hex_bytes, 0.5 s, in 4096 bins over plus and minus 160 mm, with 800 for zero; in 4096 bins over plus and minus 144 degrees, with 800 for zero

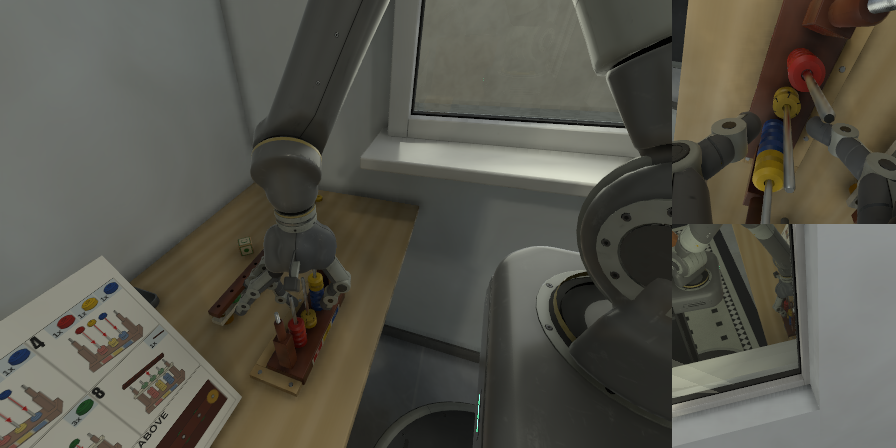R -70 431 363, 0 100 0, -100 0 7, 40, tips 0 -33 176, 30 116 164, 0 31 178, -30 120 162. Base. Camera 511, -3 59 81, 100 5 0

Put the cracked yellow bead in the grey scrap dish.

86681591A802800801BA880080080080082B7DF8008008008008187E8800800800
